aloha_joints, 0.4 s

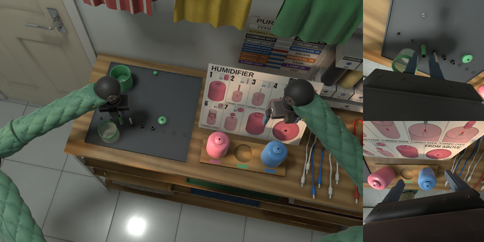R joints 138 77 -116 114 -73 105 -143, 598 -510 214, 0 0 -100, 0 -100 0, 104. L joints 92 37 -79 108 -85 101 -110, 724 90 97, -1 0 -100, -1 -100 0, 30. Torso joints 454. Base. Camera 147 -117 1330, 39 -3 -92, -8 -100 0
[1.607, 0.654, -1.372, 1.878, -1.477, 1.770, -1.912, 0.27, 2.409, 1.351, -2.022, 1.986, -1.267, 1.834, -2.502, 0.94, 0.454, 0.000, 0.000, 0.000]

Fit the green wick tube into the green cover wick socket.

[1.575, 0.659, -1.386, 1.890, -1.509, 1.745, -1.912, 0.27, 2.409, 1.351, -2.022, 1.986, -1.267, 1.834, -2.502, 0.94, 0.454, 0.000, 0.000, 0.000]
